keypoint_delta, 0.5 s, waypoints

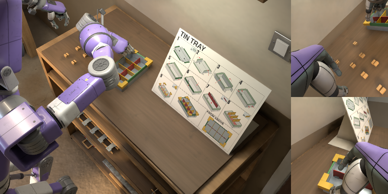R -92 1082 1067, 30 87 39, 79 0 -61, 27, tips 15 18 124, 15 76 126, 6 44 72, -10 40 66. L -389 1037 1175, 0 100 -1, -91 0 -42, 14, tips 15 -26 124, 15 -68 126, 6 -43 74, -10 -40 66. Base. Camera 1184, -1 80 60, 100 1 0

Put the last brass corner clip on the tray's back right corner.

R516475453454521464476516487t500499500i500500500m500499502r500500500 L500500500t500500500i500500500m500500499r500500500 B500500500
